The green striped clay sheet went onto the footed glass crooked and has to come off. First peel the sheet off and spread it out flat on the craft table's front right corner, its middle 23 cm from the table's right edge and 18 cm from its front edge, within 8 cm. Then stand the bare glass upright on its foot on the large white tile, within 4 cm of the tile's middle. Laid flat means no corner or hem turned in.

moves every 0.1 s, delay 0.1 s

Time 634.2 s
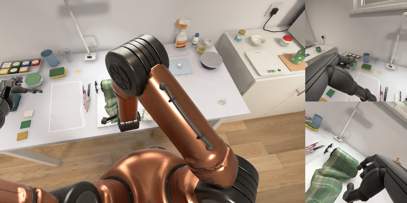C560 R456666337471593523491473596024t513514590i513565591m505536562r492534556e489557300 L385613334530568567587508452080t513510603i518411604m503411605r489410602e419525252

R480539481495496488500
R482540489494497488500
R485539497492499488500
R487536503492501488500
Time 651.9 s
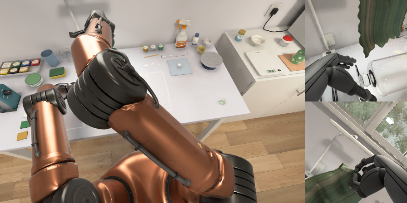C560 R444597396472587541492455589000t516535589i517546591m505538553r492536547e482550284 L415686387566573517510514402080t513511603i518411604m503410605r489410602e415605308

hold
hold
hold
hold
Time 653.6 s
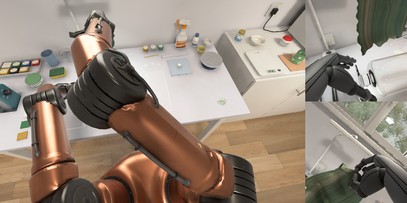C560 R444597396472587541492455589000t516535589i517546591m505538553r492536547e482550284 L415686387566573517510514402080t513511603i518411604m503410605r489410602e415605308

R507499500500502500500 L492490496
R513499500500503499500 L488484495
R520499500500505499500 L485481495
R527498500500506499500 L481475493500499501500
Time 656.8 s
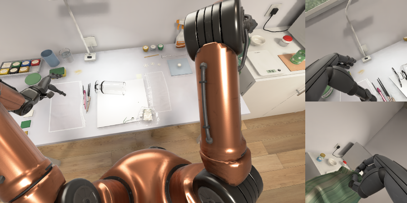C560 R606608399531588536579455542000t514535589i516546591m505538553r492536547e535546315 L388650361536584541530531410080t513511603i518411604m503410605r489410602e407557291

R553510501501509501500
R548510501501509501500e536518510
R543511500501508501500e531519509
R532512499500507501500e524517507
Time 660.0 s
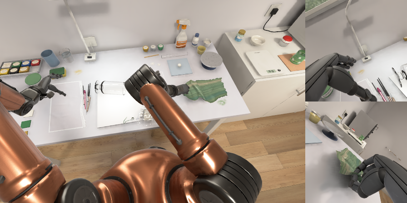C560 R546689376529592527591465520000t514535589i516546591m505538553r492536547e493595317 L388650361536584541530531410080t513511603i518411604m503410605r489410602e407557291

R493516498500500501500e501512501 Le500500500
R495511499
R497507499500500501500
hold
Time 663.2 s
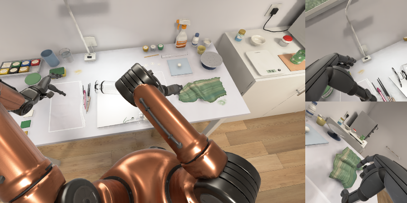C560 R533683373527592527592467521042t513502598i513577599m505537562r492534555e489585313 L388650361536584541530531410080t513511603i518411604m503410605r489410602e407557291

Rt543534494i504528494m498524538r499507528
Rt544553480i506533489m498569536r496541545
Rt522562468i507526487m499586511r494578527
Rt492556467i506513491m500565488r495577500
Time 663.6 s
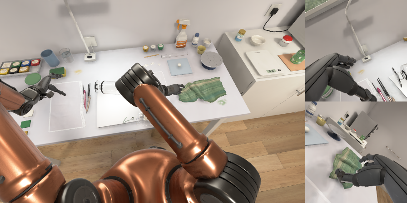C560 R533683373527592527592466521039t562542589i517608592m503579607r490554596e489585313 L388650361536584541530531410080t513511603i518411604m503410605r489410602e407557291

Rt483535478i504508493
Rt485515491i502505494m501509492
Rt492505499m500506494r500508493
R503502502499500499500
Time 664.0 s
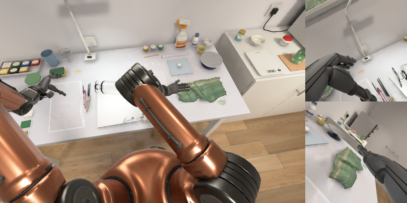C560 R533682373527592527592466521023t549586562i522619583m504625589r486618586e489585313 L388650361536584541530531410080t513511603i518411604m503410605r489410602e407557291

R509506506498500499500i500501499r500503497
R516512511496500498500m500501499
R523518516494500497500
R528522520493499497500
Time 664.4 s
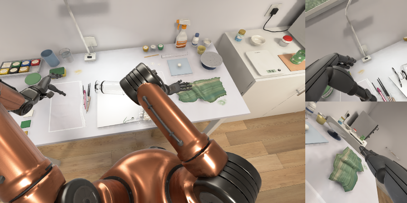C560 R538686377530593523591465522025t547587563i522620581m503629585r486622582e496591318 L388650361536584541530531410080t513511603i518411604m503410605r489410602e407557291

R530525522492499496500
R527527518493499496500
R520527513495499498500
R512526508497499499500e516532503
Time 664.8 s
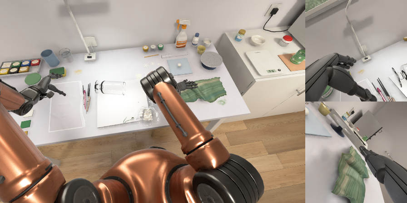C560 R550698385535593513589463527025t547587563i522620581m503629585r486622582e508605325 L388650361536584541530531410080t513511603i518411604m503410605r489410602e407557291

R508526505e511532499
R504524502500500500500
R503520500
R502513499
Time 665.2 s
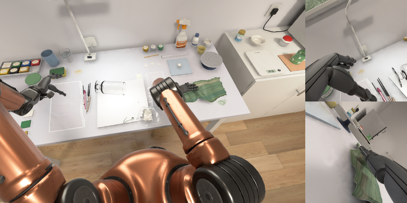C560 R554707387536593511588463528025t547587563i523621581m504629585r486622582e512615325 L388651361536584541530531410080t513511603i518411604m503410605r489410602e407557291

R501506499r499499500
Ri499499501m499499501r499499500
Rm499499502r499499500
Ri499499501r499499499
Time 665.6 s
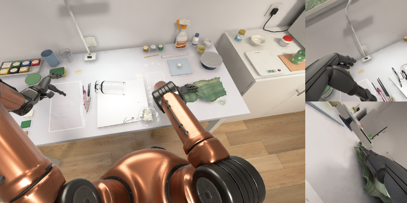C560 R554710387536593511588462528025t547587563i523621581m504630585r486622582e514619324 L388651361536584541530531410080t513511603i518411604m503410605r489410602e407557291

R499496499m499498502r499499499
R497488498500500501500i499500501m498499501r498499499
R493475498500499501500r498499498
R489463498501498501500m500500499r499499498
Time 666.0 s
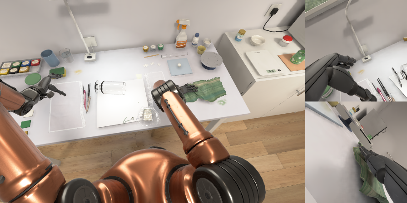C560 R553707386536593511588463529025t547587563i522621581m503628587r485620585e511612325 L388651361536584541530531410080t513511603i518411604m503410605r489410602e407557291

R481456497502495501500i501500500m501500499r500502497e474453495
R472456495503491502500m501501499r501503498e467453487 Le500500500
R465460493504488503500e463459480
R459466492505486503500
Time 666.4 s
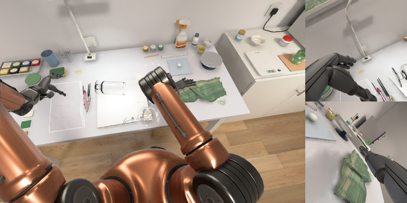C560 R543689385531593518586464537025t547587563i523621581m504629585r485622581e497592319 L388651361536584541530531410080t513511603i518411604m503410605r489410602e407557291

R455470492505484503500
R454472492505483504500
R453474492505482504500
R453477492505482504500e464493456
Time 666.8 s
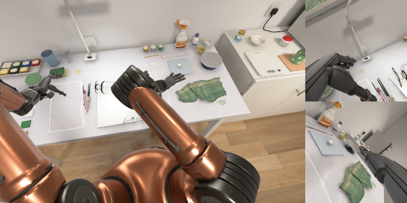C560 R522677382519593532576465555025t547587563i523621581m504629586r485622581e481582304 L388651361536584541530531410080t513511603i518411604m503410605r489410602e407557291

R454481493505482505500e465504453
R456483493504483505500e471507456
R459487493503484505500e487493475
R460491493503483505500e502478495
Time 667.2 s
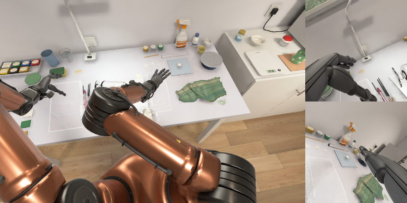C560 R502668379504591541562466571025t547587563i523621581m504629586r485622581e470582288 L388650361536584541530531410080t513511603i518411604m503410605r489410602e407557291

R459495493503482506500e510473506
R458498493503482507500
R459500493503482507500
R460502494502482506500
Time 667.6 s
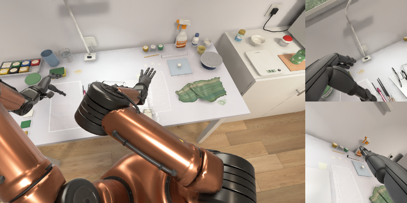C560 R485666376486589543546467582025t547587563i523621581m504629586r485622581e473574290 L388650361536584541530531410080t513511603i518411604m503410605r489410602e407557291

R460503494502482506500
R460503494502482507500
R462503494502483507500
R465502494502484506500
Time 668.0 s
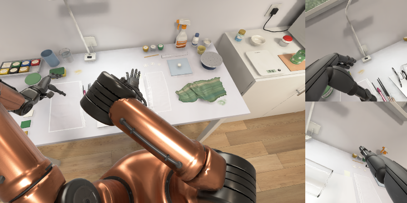C560 R464667373464585539523467592025t547587563i523621581m504629586r485622581e477572296 L388650361536584541530531410080t513511603i518411604m503410605r489410602e407557291

R471502495501486505500
R479501497501490503500
R488500499501495502500
R495500499500498501500
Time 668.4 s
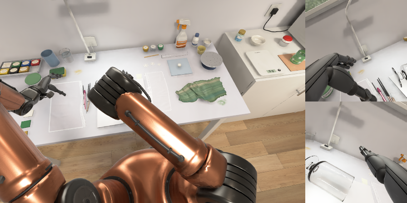C560 R452668372452581534508466594025t547587563i523621581m504629586r485622581e478574298 L388650361536584541530531410080t513511603i518411604m503410605r489410602e407557291

R499500499
hold
hold
Rt502499500i499499500
Rt519484506i498497502m500498501r500499501
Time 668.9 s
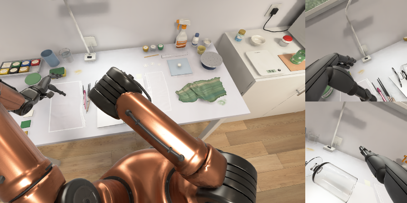C560 R452668372451581533508466594025t547587563i523620582m504629586r485622581e478574298 L388650361536584541530531410080t513511603i518411604m503410605r489410602e407557291

Rt525457520i497494505m500492504r501497503
Rt509428531i496492506m500488504r503494504
Rt473413528i497493506m500489503r504494503
Rt446421509m500490501r503493503
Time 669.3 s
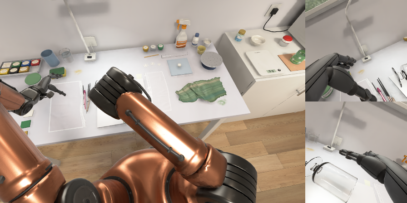C560 R452668372451581533508466594081t562520595i519612588m504617591r488616586e478574298 L388650361536584541530531410080t513511603i518411604m503410605r489410602e407557291

Rt453452497
Rt471475490r500497501
Rt489490493r500499500
Rt497495495
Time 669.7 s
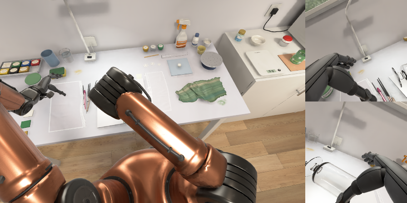C560 R452668372451581533508466594081t514470592i518610590m504611591r489611588e478574298 L388650361536584541530531410080t513511603i518411604m503410605r489410602e407557291

Rt498498498
R499502502t499500500i500498501m500499501r500499501
R496507506e497509500
R492513511t500503502m500499500r500496503
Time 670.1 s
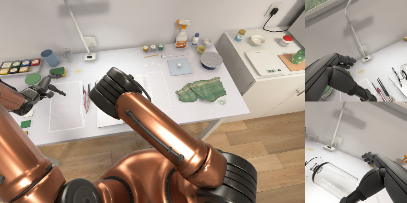C560 R451669373452581533508466594081t513469590i518609590m504610592r489611588e478576299 L388650361536584541530531410080t513511603i518411604m503410605r489410602e407557291

R487520517t500507504i499496503m500497501
R485524520t500504503i500496504m500495504r500495504
R486524518i500496504r500496503
R488522513t500501502i500495504m500496504r500496504
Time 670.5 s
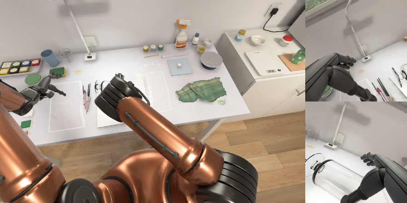C560 R445679381452581533508466594081t513474593i518605594m504606595r489605592e478588302 L388651361536584541530531410080t513511603i518411604m503410605r489410602e407557291

R489520509i500494504m500495504r500495504
R490518507t500505504i500494504m500495503r500495504
R492516506t500503502i500495503m500495503r500495503
R495511503t500503502m500496503
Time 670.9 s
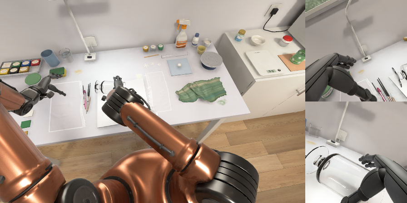C560 R441687385452581534508466594081t513477597i518598599m504600599r489600597e478599303 L388650361536584541530531410080t513511603i518411604m503410605r489410602e407557291

R498505501t500502502i500499501
Rt500503502
Rt500503501i500497501m500498500
Rt500500499i500496502m500497501r500497502
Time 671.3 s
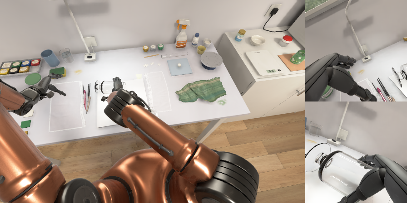C560 R440689385452581534508466594081t513480599i518597600m504598601r489598597e479601303 L388650361536584541530531410080t513511603i518411604m503410605r489410602e407557291

Rt500509504i500488505m500488504r500488505
Rt500510505i500490505r500488504
R500500500i500491503m499490503r500489503
Rt500506502i500504498r500487501
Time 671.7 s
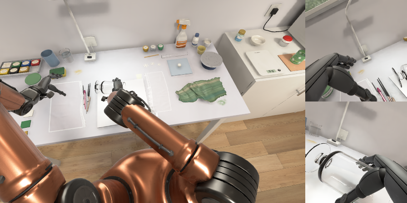C560 R440688386452581534508466594081t513489603i518587605m504587605r490586602e479601303 L388650361536584541530531410080t513511603i518411604m503410605r489410602e407557291

Rt500509502i500505498m500499501r500487500
Rt500505501i500497501m500499500r500500499
Rt500516503i500482504m500494500r500497500
Rt500532502i500473504m500489500r500493501
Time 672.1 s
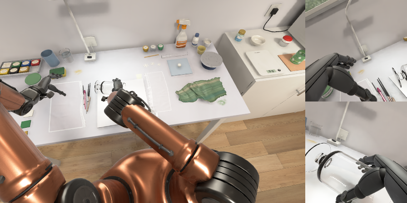C560 R440689385452581534508466594079t513493604i518585605m503585605r489583601e479601303 L388650361536584541530531410080t513511603i518411604m503410605r489410602e407557291

Rt501541499i499473502m500486500r501491501
Ri499475501
Rt501545498i499472499m501484499
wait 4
R500496500500499500500
R500488500501498497500
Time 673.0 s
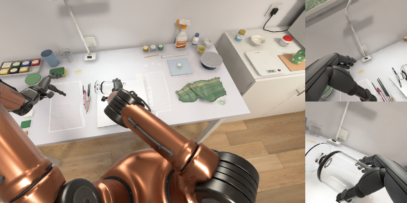C560 R440689385452581534508466594076t514495604i517583605m503583605r489582602e479601303 L388650361536584541530531410080t513511603i518411604m503410605r489410602e407557291

R500480500504497495500e493485492
R500474498506494492500
R501475496507492489500
R503480494508491487500
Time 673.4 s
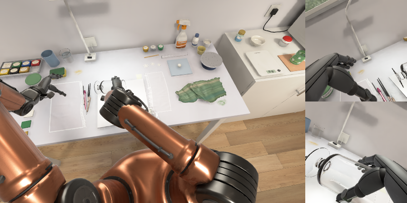C560 R441681385458584535498460592075t514494604i517582605m503583605r490582602e476594300 L388651361536584541530531410080t513511603i518411604m503410605r489410602e407558291

R504485493509491486500
R504487493509491487500t500544498i500474500m500484499
R504488492508491487500
R504489492508491486500
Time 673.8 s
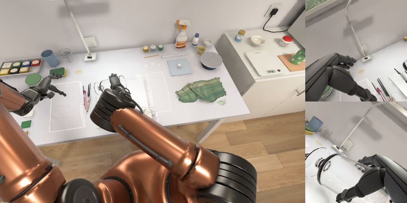C560 R443676382470586541476452584075t514494604i517582605m503583605r490582602e472590294 L388651361536584541530531410080t513511603i518411604m503410605r489410602e407558291

R503489492509491486500
R504489493509491486500
R504489493509490486500e492499484
R504491492508490487500
